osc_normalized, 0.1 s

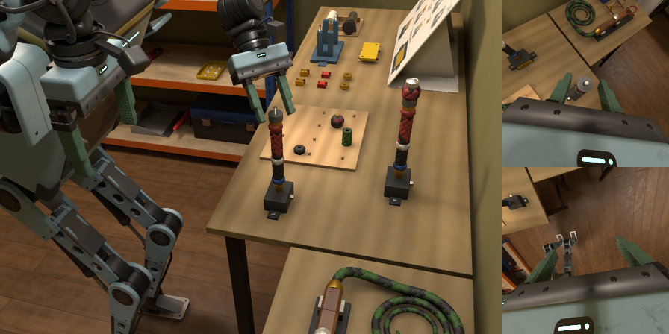R 382 -387 368, 0 0 -100, 0 -100 0, 110. L 522 -67 230, 42 -49 -76, -75 -66 0, 50. Base. Camera 750 -844 741, -27 74 -62, 95 29 -7

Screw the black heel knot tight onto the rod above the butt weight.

[0.000, 0.000, 0.000, 0.000, 0.000, 0.000, -1.00, -0.026, 0.055, 0.050, 0.009, 0.004, 0.021, 0.09, 0.000, 0.000, 0.000]
